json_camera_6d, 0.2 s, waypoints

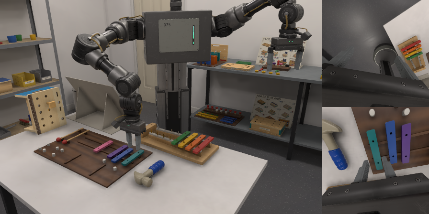R -118 171 1137, 3 93 36, -83 -18 53, 36. L 504 -164 1061, 3 93 36, -99 7 -12, 110. Base. Camera 643, -3 -93 -36
{"right": {"position": [-0.118, 0.171, 1.137], "rotation": [-0.562, 0.314, -0.765, -0.826, -0.185, 0.532], "gripper": 0.036}, "left": {"position": [0.504, -0.164, 1.061], "rotation": [0.137, 0.354, -0.925, -0.990, 0.074, -0.118], "gripper": 0.110}, "base": [0.000, 0.000, 0.000]}

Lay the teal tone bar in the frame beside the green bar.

{"right": {"position": [-0.124, 0.189, 1.141], "rotation": [-0.562, 0.311, -0.766, -0.827, -0.183, 0.532], "gripper": 0.036}, "left": {"position": [0.504, -0.164, 1.061], "rotation": [0.137, 0.354, -0.925, -0.990, 0.073, -0.118], "gripper": 0.110}, "base": [0.000, 0.000, 0.000]}
